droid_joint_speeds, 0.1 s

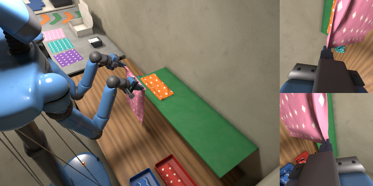R joints -19 15 136 -15 -99 -81, 557 -113 498, 81 1 -59, 59 0 81, 3. L joints -19 18 138 -16 -102 -82, 557 116 522, 82 0 -58, -58 0 -82, 2. Torso joints 845. Base. Camera 80 -845 1348, 38 59 -72, 85 -52 2

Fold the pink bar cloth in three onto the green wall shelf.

[0.00, 0.00, 0.00, 0.00, 0.00, 0.00, 0.95, 0.00, 0.00, 0.00, 0.00, 0.00, 0.00, 1.00, 0.000, 0.000, -0.254, 0.00]
